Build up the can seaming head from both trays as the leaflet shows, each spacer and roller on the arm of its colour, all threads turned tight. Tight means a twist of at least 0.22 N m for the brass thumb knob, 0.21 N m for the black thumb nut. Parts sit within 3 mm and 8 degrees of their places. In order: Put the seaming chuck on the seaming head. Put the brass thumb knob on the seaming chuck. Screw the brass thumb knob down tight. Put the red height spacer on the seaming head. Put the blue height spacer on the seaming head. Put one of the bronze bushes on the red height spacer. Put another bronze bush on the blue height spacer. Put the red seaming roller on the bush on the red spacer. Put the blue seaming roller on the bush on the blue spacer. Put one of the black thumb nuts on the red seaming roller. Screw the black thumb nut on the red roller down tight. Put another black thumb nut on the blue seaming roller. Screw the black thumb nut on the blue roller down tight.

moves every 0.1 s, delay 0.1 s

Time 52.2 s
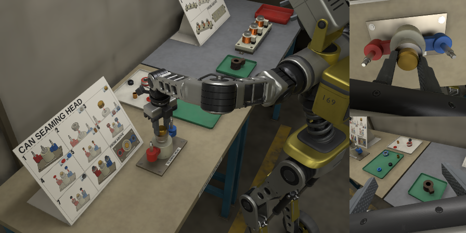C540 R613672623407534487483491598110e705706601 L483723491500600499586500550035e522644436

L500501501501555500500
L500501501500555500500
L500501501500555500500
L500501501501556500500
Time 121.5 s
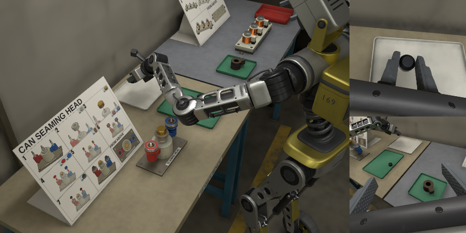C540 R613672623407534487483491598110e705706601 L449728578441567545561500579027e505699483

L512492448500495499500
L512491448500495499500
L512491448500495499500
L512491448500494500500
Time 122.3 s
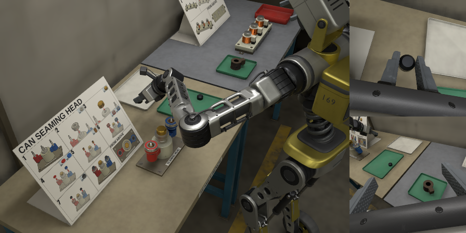C540 R613672623407534487483491598110e705706601 L459721532435567535548500588027e513672441

L512491448500494500500
L512490448500494499500e533441479
L512491447500495499500
L512491447500495500500
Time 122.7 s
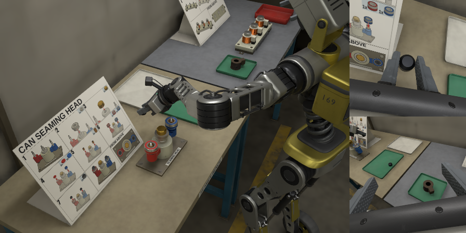C540 R613672624407534487483491598110e705706602 L465717510433568530541500591027e527646431

L512491448500495500500
L512491449500495500500
L512493453499495500500
L510496459499496500500e536493487
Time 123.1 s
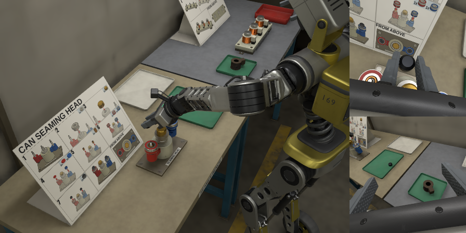C540 R613672623407534487483491598110e705706602 L470713487430567525534500594027e545634425

L507503471e525507485
L504510483500499500500e512515487
L501509493e504512492
Le501505497
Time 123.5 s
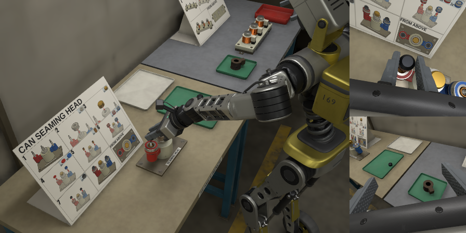C540 R613672623407534487483491598110e705706601 L473715476430567523531500595027e553638420

L500500500
hold
L500500500
L500502500
L500505501
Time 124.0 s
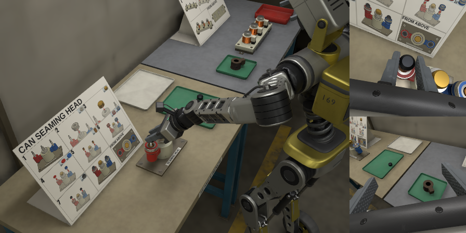C540 R613672623407534487483491598110e705705601 L473715476430567523531500595027e552639420

L499506500
L500507500
L500508500
L500507500e498510496
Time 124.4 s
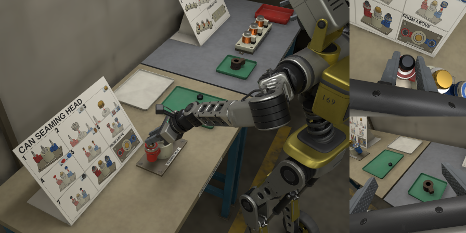C540 R613672623407534487483491598110e705705601 L472718476430567523531500595027e551642419

L500505500e500507496
Le500503499
L500502500500500499500
hold
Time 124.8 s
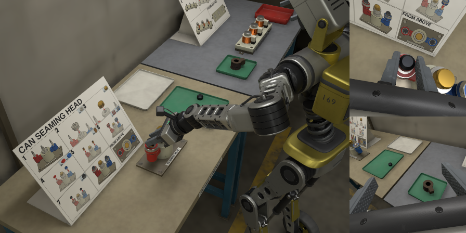C540 R613672624407534487483491598110e705706601 L472719477429567523531500595027e551643418

hold
L500502500500500499510
hold
L500501500
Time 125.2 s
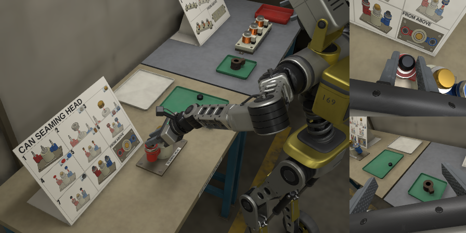C540 R613672623407534487483491598110e705706601 L472720477430568523531500595037e551643418

L500500499498500494500
L501500498496500487500
L501500499495500484500
L500500501495500484500e480460537
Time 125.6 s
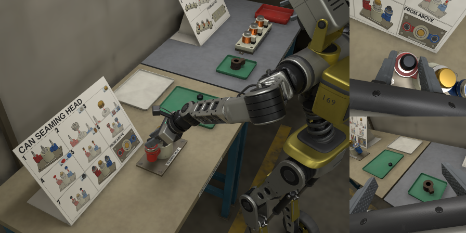C540 R613672623407534487484491598110e705705601 L473720476439577520531500595037e545630427

L500500501495500485500e482471533
L500500500495499486500
L500500500495499485500
L501501501495500483500
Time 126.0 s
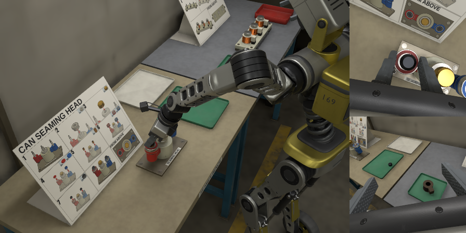C540 R613672624407534487484491598110e705705601 L473720476458590512531501595037e539622438

L502502501496501483500
L502503500495500483500
L502503500495500483500
L502503500496500485500
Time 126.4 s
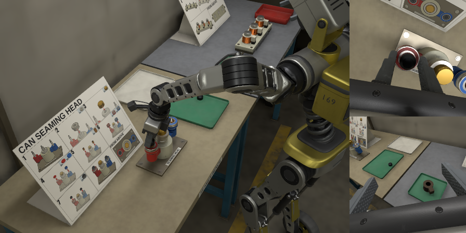C540 R613672623407534487483491598110e705705601 L473721476483598505531500595037e532629437

L502502500496500488500
L502501500497500491500
L501501500498490495500
L500501500500471498500
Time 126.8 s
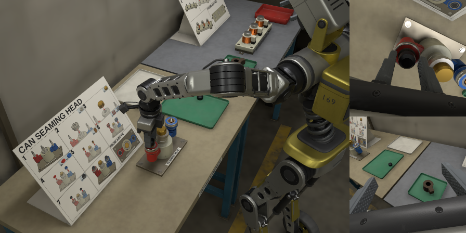C540 R613672624407534487483491598110e705705601 L474722476499600501530500595037e527633439

L499500499500456499500
L499499500500450500500
L500500500500450501500
L500500500500450500500
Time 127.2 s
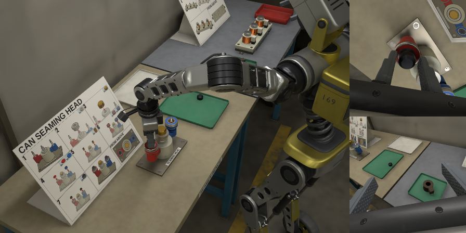C540 R613672623407534487483491598110e705705601 L474722476500600500466500594037e526628444

L500500500500450500500
L499500500500450500500
L500500499500450500500
L500499499501450500500
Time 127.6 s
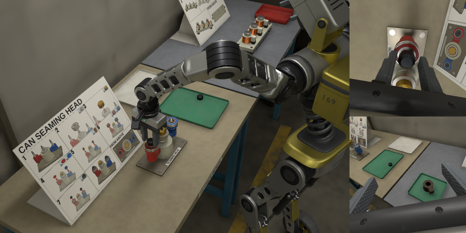C540 R613672623407534487483491598110e705705601 L474722476500600500411500545037e526622452

L500499500501450500500
L500500501500450500500e499492517
L500500500500459500500
L500500500500479500500
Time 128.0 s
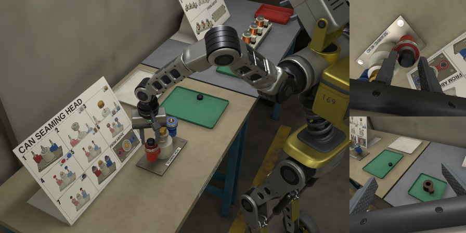C540 R613672624407534487483491598110e705705601 L474722476500600500404500473037e525618459

hold
hold
L500500500500501500463
L500500500
